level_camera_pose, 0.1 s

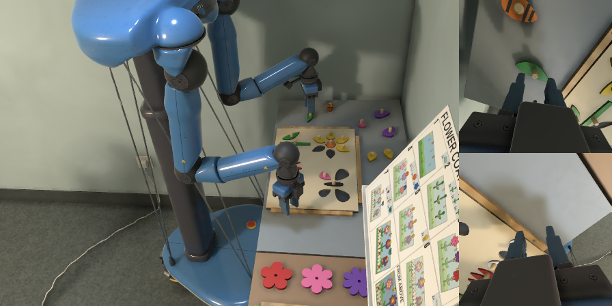R 50 1116 998, 0 100 1, -71 1 -71, 35. L 181 1130 1534, 0 100 -1, 10 -1 -100, 35. Base. Camera 1185, -8 65 75, 99 13 0
R512779499500600501429501429035 L545782634500600499510499400035 B500500500

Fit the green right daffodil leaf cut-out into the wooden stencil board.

R506779486500600500429500429034 L546783634501600500509500400034
